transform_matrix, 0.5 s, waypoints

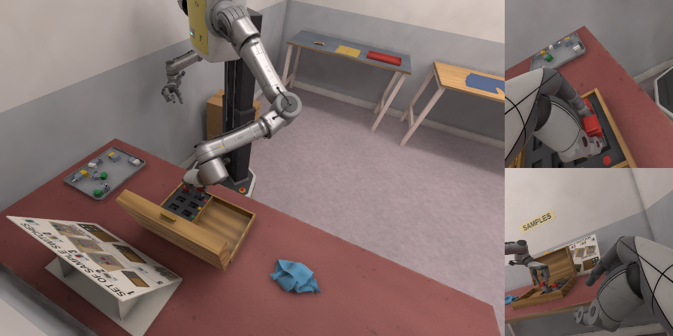R 245 -55 163, -13 92 -37, 87 28 41, 21, tips 14 25 134, 16 76 136, 7 47 80, -11 44 71. L 361 521 96, -14 -9 -99, -55 83 0, 15, tips 15 -27 134, 16 -70 136, 7 -47 78, -11 -44 69. Base. Camera 552 1110 847, -43 -56 -71, -85 53 10
right matrix: -0.478 0.869 -0.126 0.245 0.271 0.283 0.920 -0.055 0.835 0.405 -0.371 0.163; gripper: 0.021; thumb: 0.014 0.025 0.134; index: 0.016 0.076 0.136; middle: 0.007 0.047 0.080; ring: -0.011 0.044 0.071
left matrix: -0.822 -0.551 -0.143 0.361 -0.543 0.835 -0.092 0.521 0.170 0.002 -0.985 0.096; gripper: 0.015; thumb: 0.015 -0.027 0.134; index: 0.016 -0.070 0.136; middle: 0.007 -0.047 0.078; ring: -0.011 -0.044 0.069
base: 0.000 0.000 0.000

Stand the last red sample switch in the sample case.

right matrix: -0.478 0.869 -0.126 0.246 0.271 0.283 0.920 -0.055 0.835 0.405 -0.371 0.163; middle: 0.007 0.047 0.079; ring: -0.011 0.044 0.070
left matrix: -0.818 -0.558 -0.138 0.362 -0.549 0.830 -0.100 0.520 0.170 -0.006 -0.985 0.078; gripper: 0.012; thumb: 0.015 -0.028 0.134; index: 0.016 -0.068 0.135
